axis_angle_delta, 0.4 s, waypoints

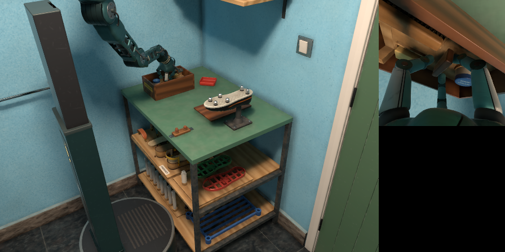R 510 391 76, 3 35 -94, -100 0 -3, 43, tips 0 -28 153, 24 14 153, -29 17 152. Base. Camera -256 -1260 913, 40 73 -55, 86 -51 -5

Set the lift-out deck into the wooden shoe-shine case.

position: 0.0 -0.1 0.4; rotation: 0.88 0.48 0.01 0.6; gripper: 5.3; thumb: 0.0 -0.8 0.0; index: 0.7 0.4 0.0; middle: -0.2 0.1 0.0
base: 0.0 0.0 0.0
